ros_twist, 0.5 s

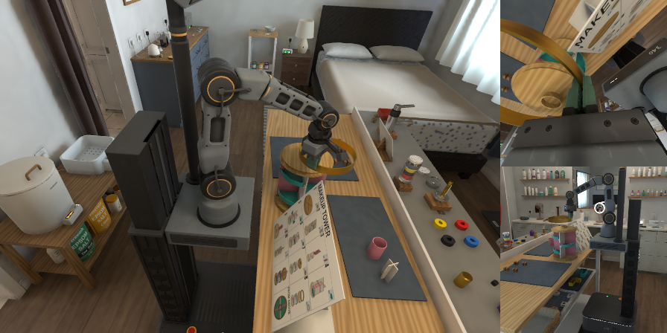R 379 101 327, 0 -1 -100, -64 -77 1, 4. Base. Camera 196 -631 900, -4 77 -64, 100 7 3

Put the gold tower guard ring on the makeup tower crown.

twist: {linear: {x: -0.079, y: 0.076, z: -0.058}, angular: {x: 0.00, y: 0.01, z: 0.31}}
gripper: {position: 0.000}
cmd_vel: {linear: {x: 0.000, y: 0.000}, angular: {z: 0.000}}
